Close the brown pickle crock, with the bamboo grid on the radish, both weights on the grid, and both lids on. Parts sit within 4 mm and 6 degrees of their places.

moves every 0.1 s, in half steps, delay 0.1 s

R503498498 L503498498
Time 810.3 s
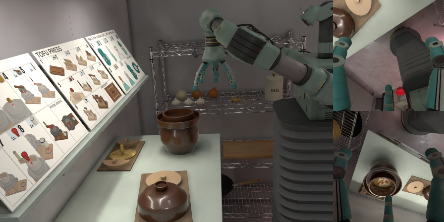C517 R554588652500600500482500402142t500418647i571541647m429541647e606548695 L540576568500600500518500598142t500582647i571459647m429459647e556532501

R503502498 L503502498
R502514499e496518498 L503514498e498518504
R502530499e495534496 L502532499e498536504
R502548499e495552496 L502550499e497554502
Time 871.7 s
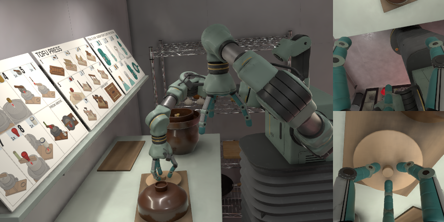C517 R481665561500600501401500515037t500474646i522513647m476514646e519584616 L532585486500600500480500598142t500582647i571459647m429459647e559551426

Rt500504500i496498500m503498500
Rt500504500i496497500m504498500
Rt500504501i496497500
Rt500504501i495497500m504498501
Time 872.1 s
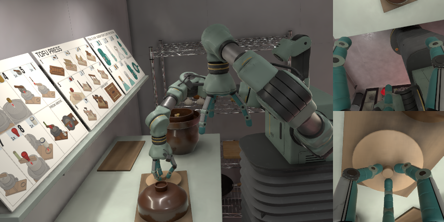C517 R481666561500600501401500515027t500479646i518510647m480512646e519585616 L532585486500600500480500598142t500582647i571459647m429459647e559551426

Rt500499500i495498500m504498500
Ri499500499m504497500
Ri500500499m505497500
hold
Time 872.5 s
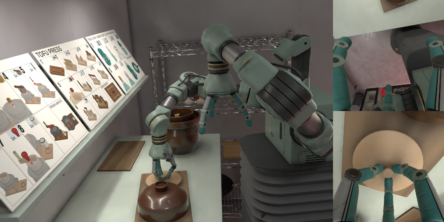C517 R481666561500600501401500515021t500479647i515509647m484509647e519585616 L532585486500600500480500598142t500582647i571459647m429459647e559551426

Rt500504499i495497498m504498498
R504498502t500509497i489493495m509495494
R505498504t500511496i486492493m512493493
R504498505t500511495i485491492m513492492
hold
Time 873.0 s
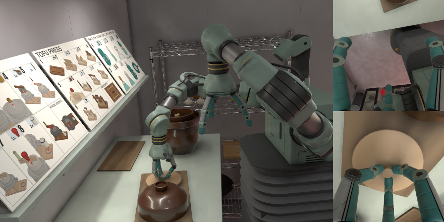C517 R481666561500600501401500515018t500481646i514508646m487508646e519585617 L532585486500600500480500598142t500582647i571459647m429459647e559551426

Ri486492492
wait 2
R501482502
R502464503500502500500
R504434509498504501500t500511495i485491491m514492492
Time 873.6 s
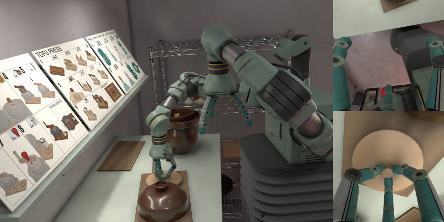C517 R481666562500600501401500515017t500481646i513508646m487508646e519584617 L532585486500600500480500598142t500582647i571459647m429459647e559551426

R509408518500508500500t500513494i483490490m516491491
R515386536500518500500t500514493i481489488m517490489
R519374556500530500500t500515493i480488488m518489489
R525374574500540500500
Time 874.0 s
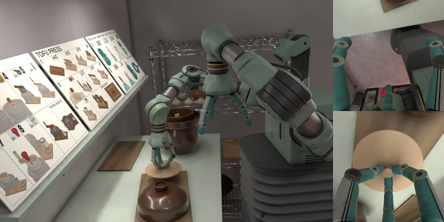C517 R482652565500600501402500520017t500481646i513508646m487508646e523576620 L532585486500600500480500598142t500582647i571459647m429459647e559551426

R526380585500548500500
R530388593500552500500
R532394599500554500500
R534398605500554500500
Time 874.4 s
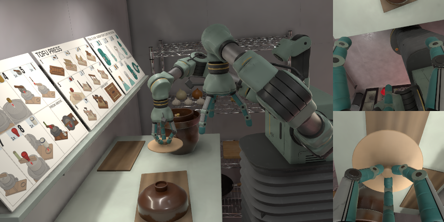C517 R486631579500600500411500546017t500481646i513508646m487507646e533564632 L532585486500600500480500598142t500582647i571459647m429459647e559551426

R534404609502552499500
R535412614502548499500
R536422618502540499500
R536436625500528500500
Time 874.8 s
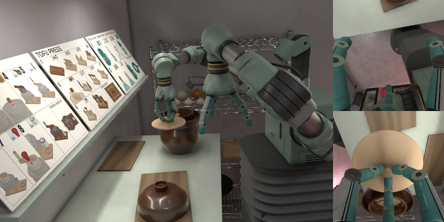C517 R493612601500600500433500574017t500481646i513508646m487507646e549556647 L532585486500600500480500598142t500582647i571459647m429459647e559551426

R537450632500516500500
R538476637502508499500t500515492m518491489
R538500637e558534564
R534528625e545556564
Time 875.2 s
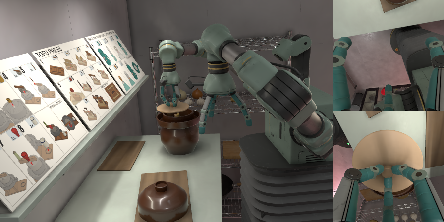C517 R498605621500600499441500580017t500481646i513508646m487507646e560556655 L532585486500600500480500598142t500582647i571459647m429459647e559551426

R528542607e536562558
R519548576e526550541
R513540548e516534525
R508524521e506518511
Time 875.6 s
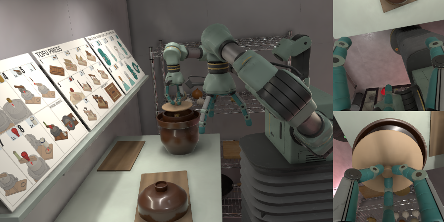C517 R503612641500600500441500581017t500481646i513508646m487508646e568566666 L532585486500600500480500598142t500582647i571459647m429459647e559551426

R505508506e500506503
Re496500498
hold
hold
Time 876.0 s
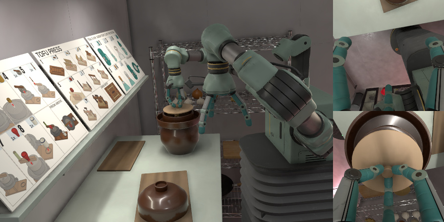C517 R504615644501600500441500581017t500481646i513508646m487508646e569568668 L532585486500600500479500598142t500582647i571459647m429459647e559551426

hold
hold
R502494496
R502494493
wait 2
